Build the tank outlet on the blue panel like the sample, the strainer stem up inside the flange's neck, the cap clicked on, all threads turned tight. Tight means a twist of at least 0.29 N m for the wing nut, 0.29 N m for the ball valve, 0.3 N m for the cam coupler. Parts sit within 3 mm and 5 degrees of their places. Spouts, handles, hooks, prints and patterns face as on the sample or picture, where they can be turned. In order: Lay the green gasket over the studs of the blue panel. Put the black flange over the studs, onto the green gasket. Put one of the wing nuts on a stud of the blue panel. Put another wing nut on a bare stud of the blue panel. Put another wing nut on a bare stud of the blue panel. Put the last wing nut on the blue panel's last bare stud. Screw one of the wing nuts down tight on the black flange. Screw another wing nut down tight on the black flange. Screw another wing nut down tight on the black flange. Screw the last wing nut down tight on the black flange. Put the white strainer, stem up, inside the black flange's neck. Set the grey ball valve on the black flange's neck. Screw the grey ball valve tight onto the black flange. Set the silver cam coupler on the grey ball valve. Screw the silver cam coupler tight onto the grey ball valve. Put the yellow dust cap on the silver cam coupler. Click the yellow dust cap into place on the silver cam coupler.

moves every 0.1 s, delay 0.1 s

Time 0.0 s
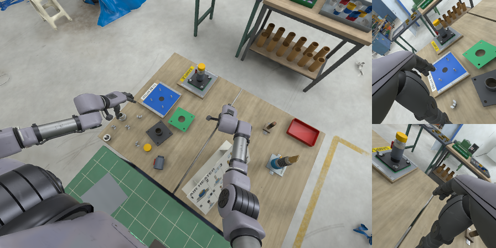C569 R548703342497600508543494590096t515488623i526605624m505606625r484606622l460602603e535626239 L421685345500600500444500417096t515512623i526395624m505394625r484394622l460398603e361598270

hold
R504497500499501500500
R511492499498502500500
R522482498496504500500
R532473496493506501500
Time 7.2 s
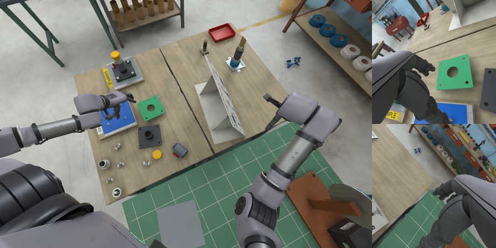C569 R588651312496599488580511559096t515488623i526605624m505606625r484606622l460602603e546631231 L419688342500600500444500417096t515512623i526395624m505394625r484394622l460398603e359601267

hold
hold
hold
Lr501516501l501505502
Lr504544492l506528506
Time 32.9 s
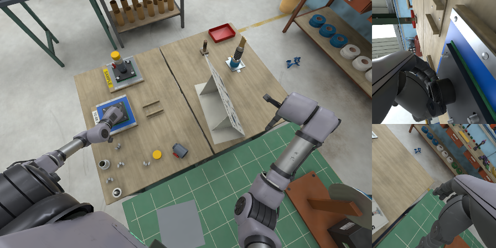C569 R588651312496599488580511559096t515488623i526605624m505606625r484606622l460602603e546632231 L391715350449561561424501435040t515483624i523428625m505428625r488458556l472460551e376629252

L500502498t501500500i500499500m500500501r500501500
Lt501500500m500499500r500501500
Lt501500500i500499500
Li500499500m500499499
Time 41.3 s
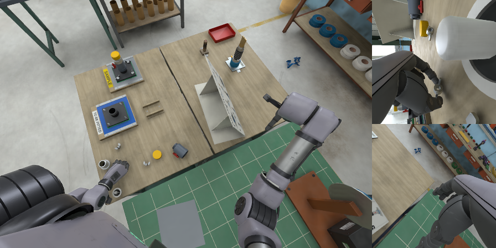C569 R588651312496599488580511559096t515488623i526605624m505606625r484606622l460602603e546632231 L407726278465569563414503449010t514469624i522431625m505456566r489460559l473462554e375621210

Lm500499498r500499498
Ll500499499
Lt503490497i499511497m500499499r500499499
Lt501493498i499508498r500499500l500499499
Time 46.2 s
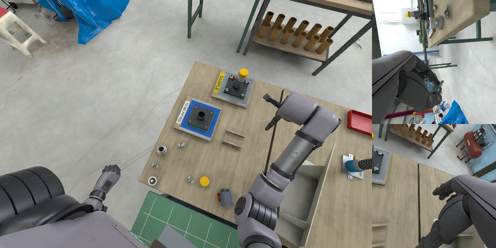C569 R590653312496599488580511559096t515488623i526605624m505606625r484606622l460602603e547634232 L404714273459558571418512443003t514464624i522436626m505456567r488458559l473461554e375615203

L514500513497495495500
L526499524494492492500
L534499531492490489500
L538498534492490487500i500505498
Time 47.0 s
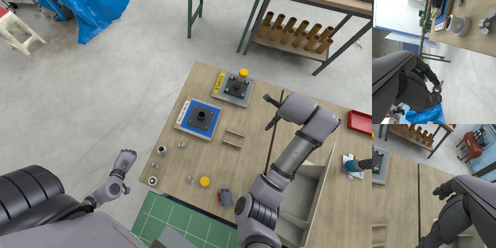C569 R590653312496599488580511559096t515488623i526605624m505606625r484606622l460602603e547634232 L426714292464578551437520425003t513464624i522437625m505456566r488458559l473461553e386628205

L537500534494491483500t502490497i499510497r500499498
L536501533494492484500t503490497
L535501533494492483500
L537501533495492483500
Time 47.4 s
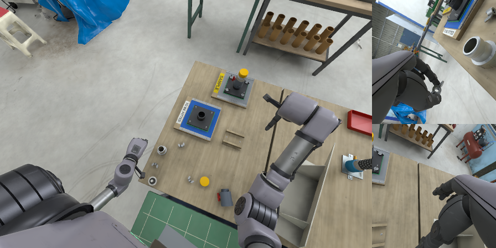C569 R590653312496599488580511559096t515488623i526605624m505606625r484606622l460602603e547634232 L441715305478589540452526416002t513464624i522437625m505455563r488457556l472460551e399638209

L536501532495492483500
L536502532495492483500
L536502533494492482500
L536501533494492483500
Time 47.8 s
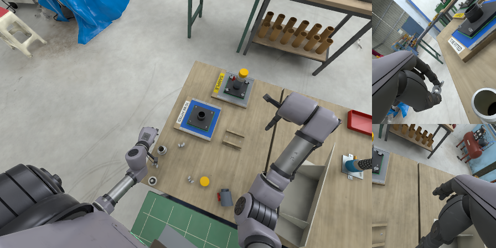C569 R590653312496599488580511559096t515488623i526605624m505606625r484606622l460602603e547634232 L457716318497595531469529409003t513464624i522437625m505455563r488457556l472460551e413647217

L537501532493493483500
L536500532492494483500
L535500532491495483500
L535499532491496483500
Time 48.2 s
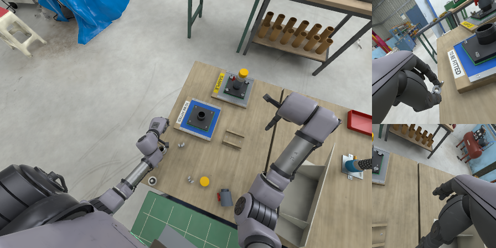C569 R590653312496599488580511559096t515488623i526605624m505606625r484606622l460602603e547634232 L473716331518596522485525404003t513464624i522437625m505455563r488457556l472460551e425653228

L534499532490497483500
L533499531489497484500
L533499531489497484500
L533499530489498484500
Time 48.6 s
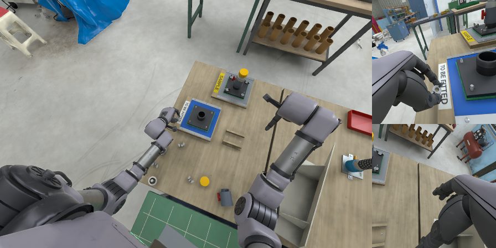C569 R590653312496599488580511559096t515488623i526605624m505606625r484606622l460602603e547634232 L488716344540591510494513401003t513464624i522437625m505455563r488457556l472460551e434654244

L532500530489498484500
L532501530489498484500
L531502528489498485500
L525502522491498487500
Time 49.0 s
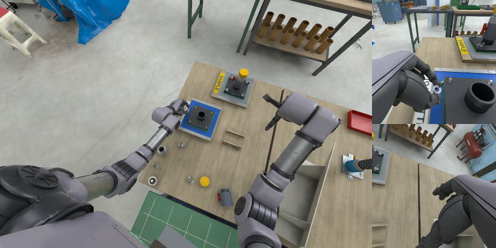C569 R590653312496599488580511559096t515488623i526605624m505606625r484606622l460602603e547634232 L503716356560580498499499400003t513464624i522437625m505455563r488457556l472460551e443652261

L518501515493498491500
L509501507
hold
L500500500500500500500t504493498i500507498
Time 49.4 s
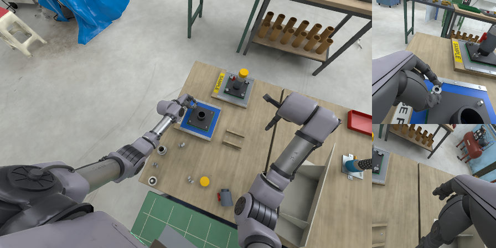C569 R590653312496599488580511559096t515488623i526605624m505606625r484606622l460602603e547634232 L512716362570571492500488401003t513464624i522437625m505455563r488457556l472460551e449648272

Lt504496499i500504499m500500501
L500500500m500501502r500501502l500500501
Lt502496499
L501502500501500503500t501496499m500501502r500501502l500501502
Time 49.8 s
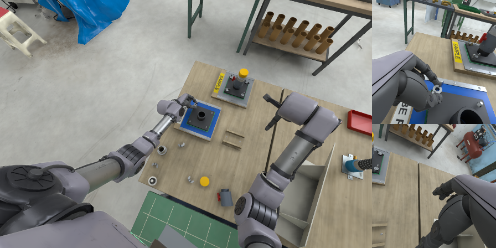C569 R590653312496599488580511559096t515488623i526605624m505606625r484606622l460602603e547634232 L512716363570571492500488401004t515464624i522437625m505455564r488457556l472460552e449648272

L504503499503500505500
L506505499504500507500
L506507499504500507500
L503510500503500505500
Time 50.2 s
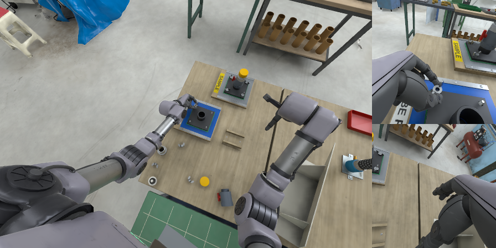C569 R590653312496599488580511559096t515488623i526605624m505606625r484606622l460602603e547634232 L513717362566575494501492400003t515465624i522437625m505456566r488458558l473461553e451648272

L502510500t500495499m500500501r500500501
L499507500
hold
hold
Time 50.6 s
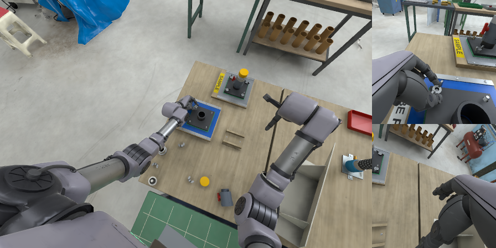C569 R590653312496599488580511559096t515488623i526605624m505606625r484606622l460602603e547634232 L513721362563578496501494400003t515465624i522437625m505456567r488458559l473461553e454647273

hold
Lt500498499i500502499
Lt499500500i500501500
Lt500501500i500499500
Lt500501500
Lt500501500i500499500
Lt500502500i500499500
Lt500506500i501495500
Lt500514500i501492500m500500504r500501503l500501503
Lt500519499i501489500m500500505r500501505l500501504
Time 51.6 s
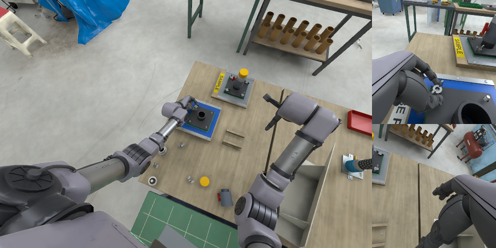C569 R590653312496599488580511559096t515488623i526605624m505606625r484606622l460602603e547634232 L513721362563578496501494400009t515469624i522432626m505456567r488458559l473461554e454647272

Lt500521499i501489500m500500505r500501505l500501504
Li501489500m500500504l500500503
Lt500508500i501490500r500501502l500500502
Lt500502501
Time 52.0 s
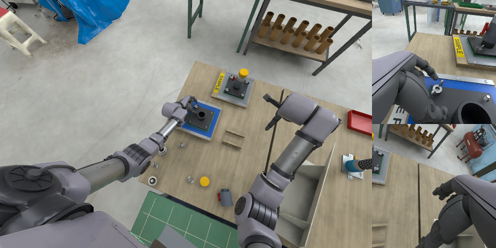C569 R590653312496599488580511559096t515488623i526605624m505606625r484606622l460602603e547634232 L513721362563578496501494400038t515490624i524419626m505456573r489460565l473462558e454647273

Li500498500r500500501
Li500501500
Li500502500
L499495500
L497487500
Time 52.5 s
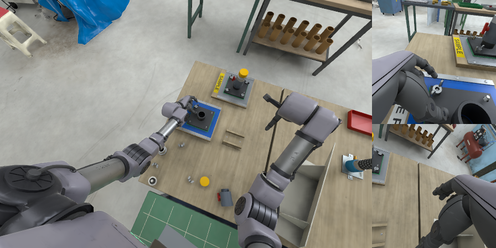C569 R590653312496599488580511559096t515488623i526605624m505606625r484606622l460602603e547634232 L513721362563578496501494400041t515491625i524415626m505456574r489460566l473462559e454647273

L492480497502503501500
L487475490505507503500
L483478482508510505500
L483487476510512506500
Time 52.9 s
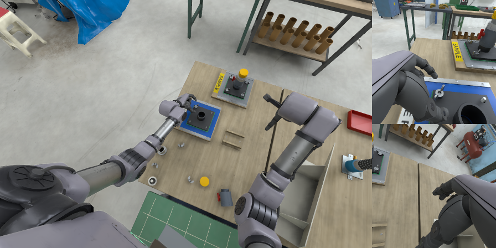C569 R590653312496599488580511559096t515488623i526605624m505606625r484606622l460602603e547634232 L510714361561579496497498400040t515491625i524416626m505456574r489460566l473462559e448650267

L484494474511514507500
L484497474511515507500
L483497474512515507500
L483497473512515507500
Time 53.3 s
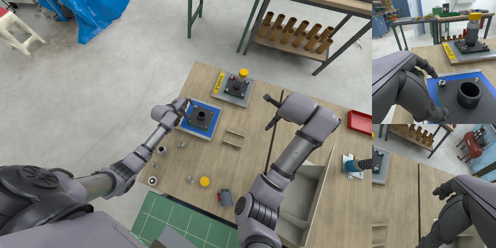C569 R590653312496599488580511559096t515488623i526605624m505606625r484606622l460602603e547634232 L503710351552585498478511403040t515491625i524416626m505456574r489460566l473462559e439653256

L484497473511515508500
L484498473511515508500
L483498473511514507500
L482498472511514507500
